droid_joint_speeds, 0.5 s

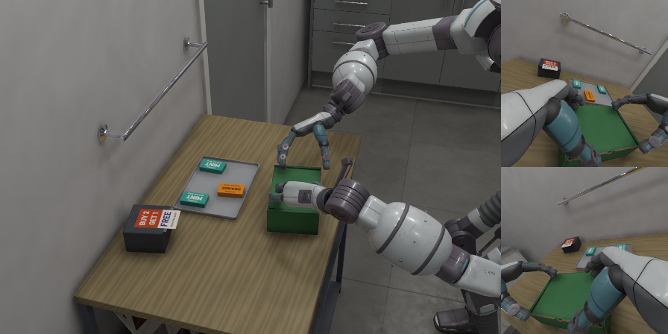R joints 87 47 -76 123 25 -50 116, 687 30 120, 12 75 -65, 98 -18 -2, 108, tips 21 -7 153, 30 122 154, 6 122 155. L joints 50 44 -17 109 77 -60 35, 710 174 119, -12 -76 -64, -99 13 2, 108, tips 21 6 153, 30 -122 154, 6 -122 155. Torso joints 420. Base. Camera 862 1434 1128, -1 -81 -59, -100 3 -2

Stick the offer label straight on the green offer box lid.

[0.10, 0.05, -0.01, -0.02, 0.18, 0.04, -0.14, 0.31, -0.001, 0.031, 0.001, 0.000, -0.029, 0.000, 0.000, -0.028, 0.000, 0.09, 0.00, -0.03, -0.01, -0.10, -0.01, 0.01, 0.32, 0.000, -0.031, 0.000, 0.000, 0.030, 0.001, -0.001, 0.027, 0.000, 0.000, 0.000, 0.000, 0.000]
